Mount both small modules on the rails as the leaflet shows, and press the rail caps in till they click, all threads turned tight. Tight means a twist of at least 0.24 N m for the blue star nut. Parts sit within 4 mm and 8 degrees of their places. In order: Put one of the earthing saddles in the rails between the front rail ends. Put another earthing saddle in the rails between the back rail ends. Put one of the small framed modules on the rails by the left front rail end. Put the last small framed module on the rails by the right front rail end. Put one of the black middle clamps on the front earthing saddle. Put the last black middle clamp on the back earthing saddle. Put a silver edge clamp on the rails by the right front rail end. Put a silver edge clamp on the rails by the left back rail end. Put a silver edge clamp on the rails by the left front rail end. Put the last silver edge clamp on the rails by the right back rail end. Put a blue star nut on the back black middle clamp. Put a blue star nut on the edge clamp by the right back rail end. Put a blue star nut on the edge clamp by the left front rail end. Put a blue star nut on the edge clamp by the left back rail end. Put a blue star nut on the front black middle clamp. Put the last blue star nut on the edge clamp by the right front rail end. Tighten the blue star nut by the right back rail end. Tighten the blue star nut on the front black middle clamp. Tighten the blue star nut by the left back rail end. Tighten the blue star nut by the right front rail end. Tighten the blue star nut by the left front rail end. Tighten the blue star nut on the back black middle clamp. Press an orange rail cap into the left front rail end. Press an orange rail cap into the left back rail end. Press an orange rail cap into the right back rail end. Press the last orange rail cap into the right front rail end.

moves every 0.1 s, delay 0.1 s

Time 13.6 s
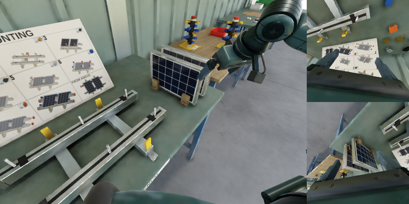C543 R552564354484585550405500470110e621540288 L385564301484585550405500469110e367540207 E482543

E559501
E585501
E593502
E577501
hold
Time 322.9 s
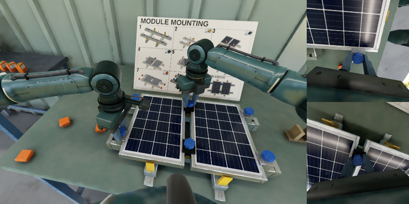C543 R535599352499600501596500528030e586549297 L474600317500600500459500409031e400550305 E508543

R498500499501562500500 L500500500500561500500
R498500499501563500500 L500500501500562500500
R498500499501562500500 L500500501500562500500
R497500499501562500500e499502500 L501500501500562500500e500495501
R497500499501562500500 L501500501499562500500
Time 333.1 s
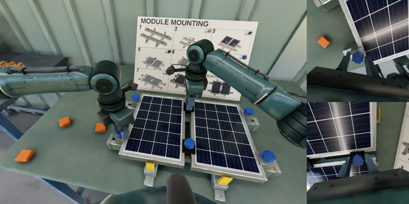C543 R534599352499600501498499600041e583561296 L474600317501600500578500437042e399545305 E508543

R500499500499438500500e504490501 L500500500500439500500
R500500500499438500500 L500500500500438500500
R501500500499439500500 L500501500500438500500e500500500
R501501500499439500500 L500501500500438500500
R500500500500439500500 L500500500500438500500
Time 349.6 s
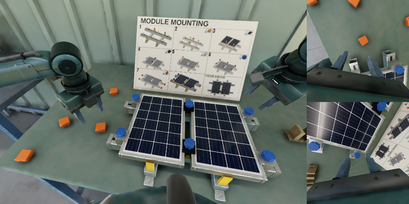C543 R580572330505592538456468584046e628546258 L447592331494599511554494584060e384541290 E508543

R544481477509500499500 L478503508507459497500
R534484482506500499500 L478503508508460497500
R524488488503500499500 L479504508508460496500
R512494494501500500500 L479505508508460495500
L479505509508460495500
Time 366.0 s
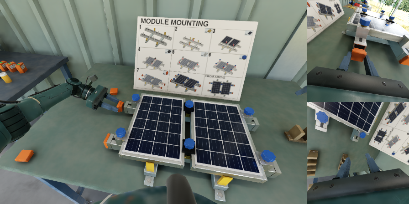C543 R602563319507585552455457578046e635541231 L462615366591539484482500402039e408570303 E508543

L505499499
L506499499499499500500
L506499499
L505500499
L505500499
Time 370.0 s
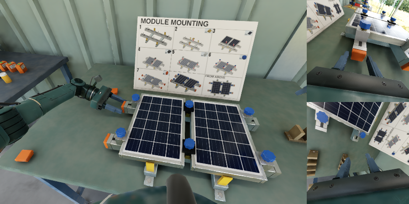C543 R602563319507585552455457578046e635541231 L467615365591539484483499401054e407571302 E508543

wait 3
L500500501
hold
hold
L499498500
L490492499
L480485498501500501500
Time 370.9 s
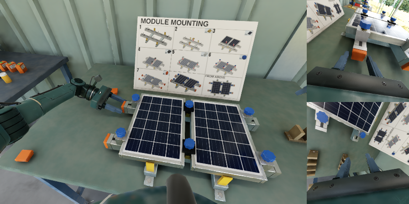C543 R602563319507585552455457578046e635541231 L467615365591539484483499401054e407571303 E508543

L472476495505498508500
L470469491509496514500
L470465486512495520500
L473464484515493525500
L475463483518492528500
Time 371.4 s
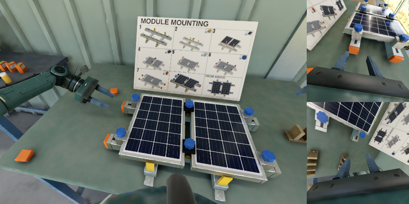C543 R602563319507585552455457578046e635541231 L454602361582556494487508401054e389560293 E508543

L476462482519492530500
L476461482519492530500
L476460482520492530500
L474457482520492529500
L473455482518492527500
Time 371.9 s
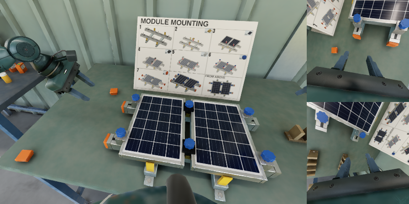C543 R602563319507585551455457578046e635541231 L440582352541586529491536407054e374544275 E508543

L476460484514493521500
L482470487509496514500
L489482492504498507500
L495492497
hold
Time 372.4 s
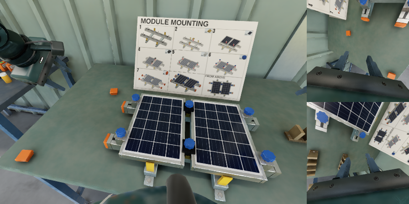C543 R602563319507585552455457578046e635541231 L430564344508585552485552416054e371540268 E508543

hold
hold
B501501504
B502505514
B504510529
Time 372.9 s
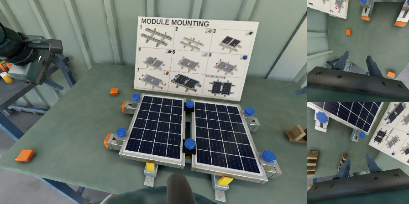C543 R601563319507585552455457578046e635541230 L429564344508585552485552416054e371539269 E508543

B506516545
B508521558
B509524567
B509526573
B509526575
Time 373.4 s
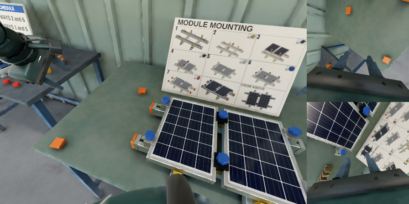C543 R601563319507585551455457578046e637541226 L429564344508585551485552416054e374539271 E508543

B509525572
B508523565
B507520556
B505515544
B504510529
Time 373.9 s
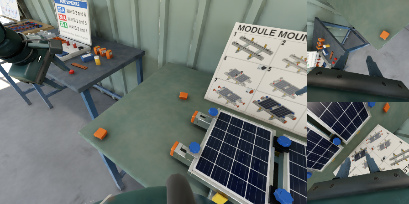C543 R602563319508585551455457578046e636541228 L429564344508585551485552416054e373539270 E508543

B502504513
hold
hold
hold
hold
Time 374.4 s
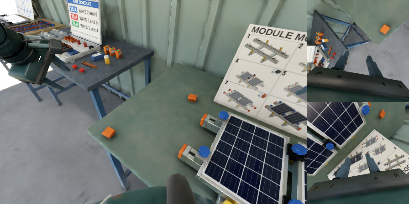C543 R602563319507585552455457578046e635541231 L429564344508585551485552416054e371539268 E508543

R493506509500500500514
R486512519
R478520531500498498500
R473524539499496496500
R469526543499492494500
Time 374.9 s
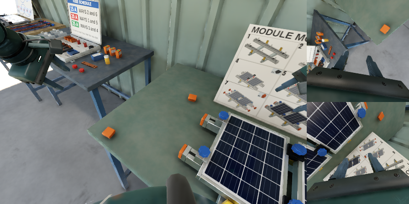C543 R595569328508585551453458577060e634544240 L429564344508585551485552416054e371539268 E508543

R468526543499489492500
R467526543499487490500
R467526544498486488500e472508549
R467526545498485488500
R468525545498485488500
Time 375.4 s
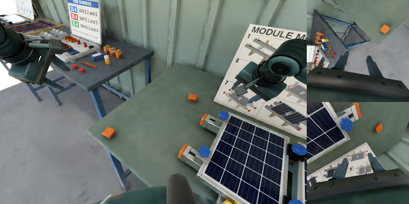C543 R578583351512586550432470567060e623551267 L429564344508585551485552416054e371539268 E508543

R469526544497485488500
R469526544497485488500
R469526544497485488500
R469527544498486489500
R471528542498488491500
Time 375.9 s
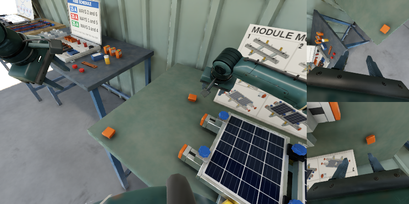C543 R561597374517586549412490547060e602555287 L429564344508585551485552416054e371539268 E508543

R475528538498490493500e452503523
R482524529499493495500
R490517520500496497500
R496510510
hold
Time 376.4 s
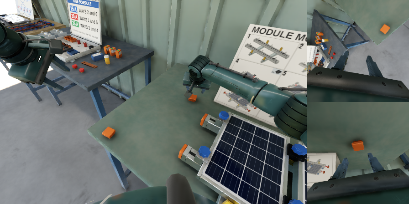C543 R551609389519585548407501536060e580557298 L429564344508585551485552416054e371539268 E508543

R501500501
hold
R500501500
R500508502500501500500
R499515504501502500500
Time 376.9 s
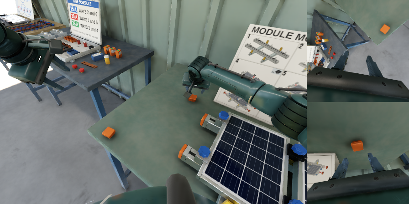C543 R551610389519585549407500536060e579558298 L429564344508585551485552416054e371539268 E508543

R499521505
R500523505500502500500
R502521505
R501516504
R501509502
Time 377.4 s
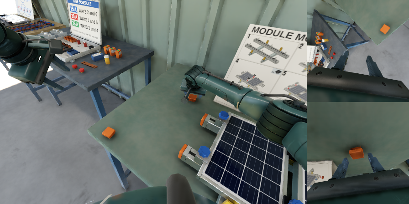C543 R551621392521585548408500539060e572562299 L429564344508585551485552416054e371539268 E508543

R501504501
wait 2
R499500500
hold
R500500500500500501460
R500500500500500501460
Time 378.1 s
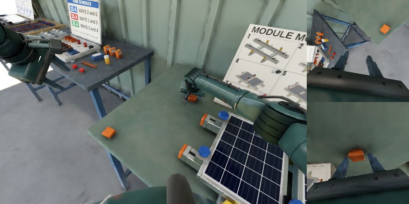C543 R551623392520585548408500539060e571563299 L429564344508585551485552416054e371539268 E508543

R500500500500500500460
R500500500500500500460
R500500500500500500460
hold
hold
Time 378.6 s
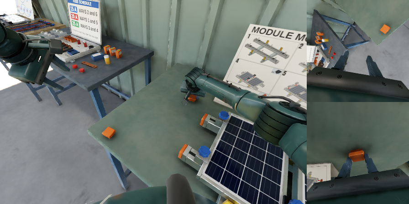C543 R551623392520585548408500539039e571563298 L429564344508585551485552416054e371539268 E508543

hold
R503489495
R506478489500501502500
R515470480501506510500e547490489
R521469472501511519500e558492481
R525472469500516526500
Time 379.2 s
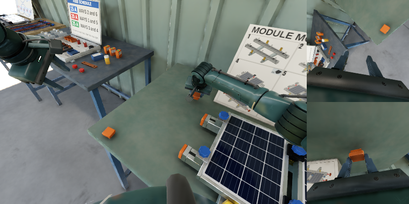C543 R555613387515586549410491543039e582561296 L429564344508585551485552416054e371540268 E508543

R523478470499519530500
R521482473497520532500
R520484475495520533500
R519485476494520533500
R519486476492520532500
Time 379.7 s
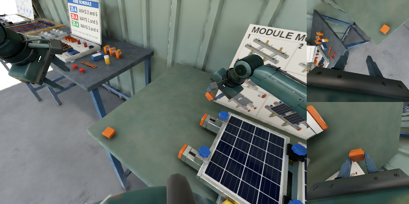C543 R567602372482587545446453570039e607563281 L429564344508585551485552416054e371539268 E508543

R519485476490520531500e524504471
R519485477489519531500e522501472
R519484477487518531500
R520484476486517531500
R521483475484516530500
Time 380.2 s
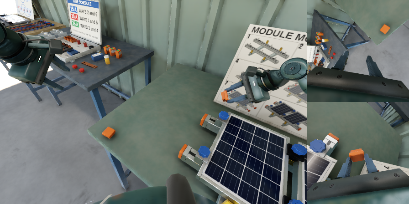C543 R577594360449576540502454589039e619565266 L429564344508585551485552416054e371539268 E508543

R522481474482515530500
R524479472482513528500
R525478472483511525500
R521481476488507518500
R515486482493504511500
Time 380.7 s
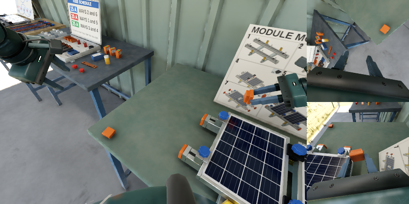C543 R590583346425556535538493592039e626564253 L429564344508585551485552416054e371539268 E508543

R508493491496501505500
hold
R500500500500500500500
hold
R500500500
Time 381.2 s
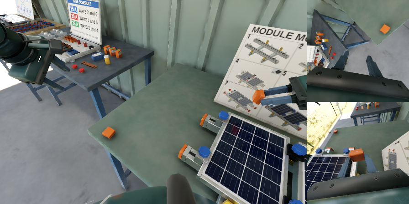C543 R593580342422552534540500592039e628563249 L429564344508585551485552416054e371539268 E508543

B500499499
B500495489
B501488472
B502481454
B502475442
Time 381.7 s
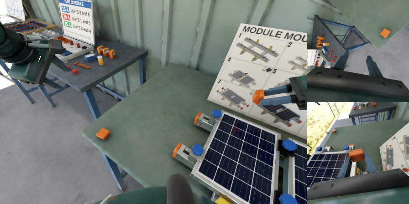C543 R593580342422553535540499592039e627563252 L429564344508585551485552416054e370539266 E508543

B502474439
B501476444
B501482458
B501490477
hold
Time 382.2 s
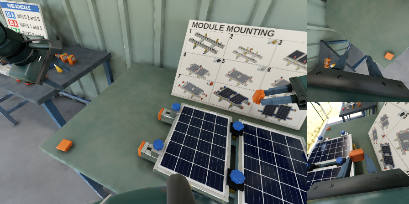C543 R593581342422552535540499592039e627563251 L429564344508585551485552416054e370539267 E508543

hold
hold
hold
hold
hold
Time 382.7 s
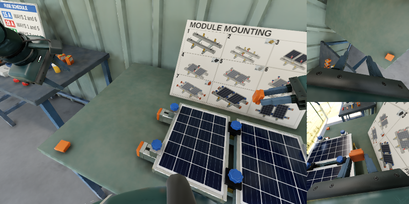C543 R593581342422552534540499592039e628563249 L429564344508585551485552416054e371539268 E508543

hold
E491502
E471506
E449510
E442512
E455509
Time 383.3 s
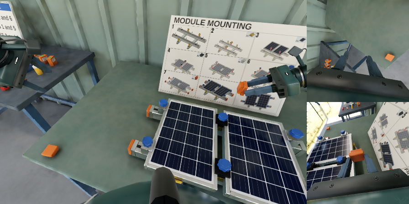C545 R578580353419553525529499596039e624563265 L415563335502585552496552415054e367539252 E501544

hold
hold
hold
hold
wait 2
R512503494
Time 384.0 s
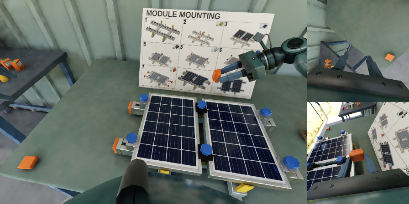C546 R562579362416553514517499599039e619562281 L403563324495585552506552415054e366538236 E494546

R526507488
R542507481
R552505477
R558504476
R559504475
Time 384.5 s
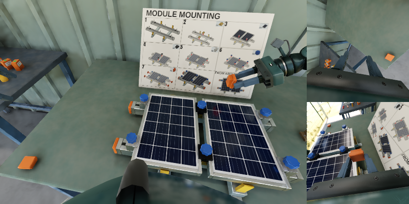C546 R578582355416553515517499599039e625559272 L403563324495585552506552415054e366538236 E494546

R559505475499500501500
R558507474
R556512474
R554518473
R547529472
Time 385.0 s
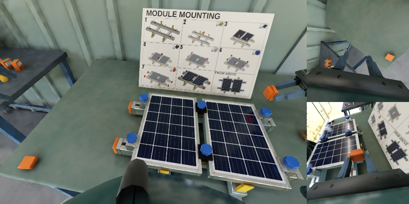C546 R608586342416552515517500599039e630554263 L403563324495585552506552415054e366538236 E494546

R539539472
R522549476
R506552482
R494544489
R490530494
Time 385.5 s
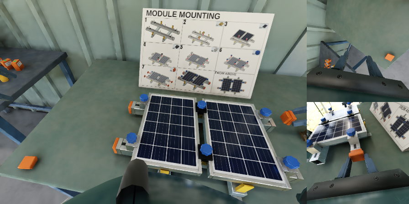C546 R624607330416552515517500599039e629559262 L403563324495585552506552415054e366538236 E494546

R492515498
R497505500
hold
R500500500
hold
R498500501
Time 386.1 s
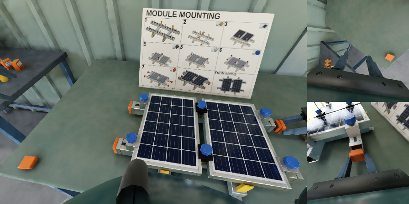C546 R622615328416552515517500599039e628562261 L403563324495585552506552415054e366538236 E494546

R497500502e501496501
R496500502
R497500502
R496500501
R495500501
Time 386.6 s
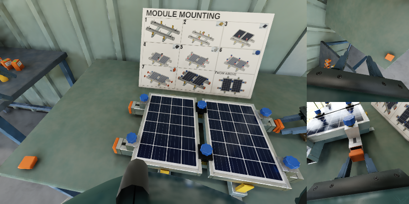C546 R620615329416553515517500599039e629561261 L403563324495585552506552415054e366538236 E494546

R495500501
R495500501
R495500501
R495500501
R494500501
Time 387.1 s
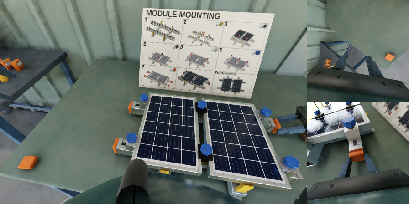C546 R617615329416552515517500599039e629560260 L403563324495585552506552415054e366538236 E494546

R494500501
R495500501
R493500501
R491500502
R489500502
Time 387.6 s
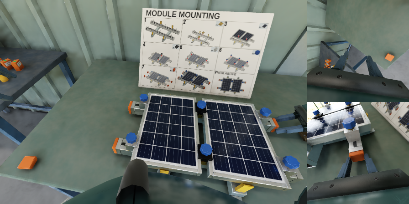C546 R616615330417553515518500598039e629559259 L403563324495585552506552415054e365538236 E494546

R487500502
R485500502
R483500502
R499499500500499501500
hold
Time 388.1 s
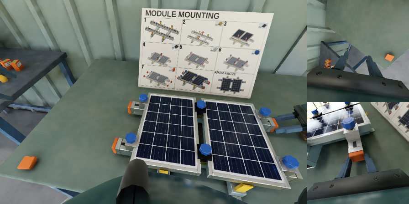C546 R615615330417554515518500598039e629558258 L403562324495585552506552415054e365538236 E494546

hold
hold
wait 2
R499499500501499501500
R500499500
hold
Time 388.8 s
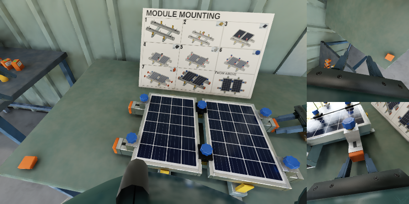C546 R616615330417554515518500598039e630559259 L403563324495585552506552415054e366538236 E494546

hold
R500499500501499501515
hold
hold
hold
hold
